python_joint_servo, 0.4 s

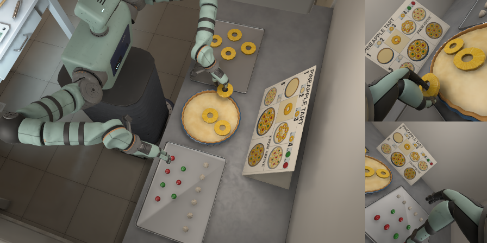R joints 50 135 -34 129 121 -49 45, 415 -377 269, 0 0 -100, 100 0 0, 81, tips 13 -10 103, 20 89 104, 5 90 105. L joints 93 48 -85 110 71 -78 103, 532 50 72, -1 1 -100, -97 23 1, 9, tips 13 -23 105, 13 -53 106, 5 -37 55. Torso joints 181. Base. Camera 694 -605 1293, -20 34 -92, 94 32 -9
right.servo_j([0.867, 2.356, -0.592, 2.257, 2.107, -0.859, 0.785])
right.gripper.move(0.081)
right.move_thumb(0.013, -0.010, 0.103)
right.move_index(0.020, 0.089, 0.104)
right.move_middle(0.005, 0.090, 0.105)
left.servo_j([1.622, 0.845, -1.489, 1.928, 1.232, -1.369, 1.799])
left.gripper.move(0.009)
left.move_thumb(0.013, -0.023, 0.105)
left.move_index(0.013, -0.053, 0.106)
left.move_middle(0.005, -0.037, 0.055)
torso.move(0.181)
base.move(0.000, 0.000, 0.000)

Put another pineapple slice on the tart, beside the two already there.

right.servo_j([0.872, 2.360, -0.593, 2.258, 2.114, -0.860, 0.782])
right.move_middle(0.006, 0.090, 0.105)
left.servo_j([1.646, 0.621, -1.477, 1.654, 1.232, -1.269, 1.634])
left.gripper.move(0.000)
left.move_thumb(0.014, -0.036, 0.101)
left.move_index(0.015, -0.040, 0.102)
left.move_middle(0.005, -0.038, 0.053)
torso.move(0.180)
